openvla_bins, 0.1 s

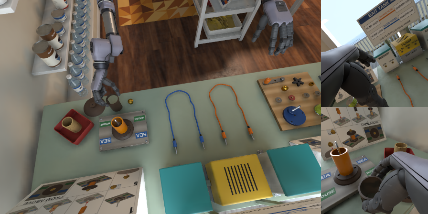R -222 -37 760, 48 70 54, -67 68 -29, 55, tips 15 11 125, 24 81 126, 5 81 125, -11 40 66, -27 38 60. L 377 -227 610, 2 74 67, -18 -66 73, 96, tips 15 12 123, 26 -105 124, 5 -106 125, -16 -106 122, -40 -102 103. Base. Camera 740, -4 -42 -91

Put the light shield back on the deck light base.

128 128 128 128 128 128 140 128 130 128 128 131 128 128 128 128 128 128 128 128 128 128 128 128 128 128 128 128 255 128 128 128 128 128 128 128 128 128 128 128 128 128 128 128 128 128 128
